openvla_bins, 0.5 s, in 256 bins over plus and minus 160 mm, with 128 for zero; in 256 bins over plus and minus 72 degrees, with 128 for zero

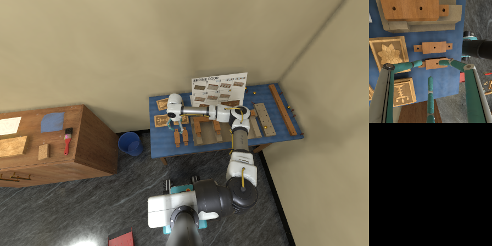R -49 44 1156, 3 58 82, -45 74 -50, 53, tips 0 -33 200, 28 16 200, -28 17 199. Base. Camera 1157, 0 -43 -90

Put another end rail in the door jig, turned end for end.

122 144 149 127 103 95 77 128 128 128 128 128 128 128 128 128 128 128 128
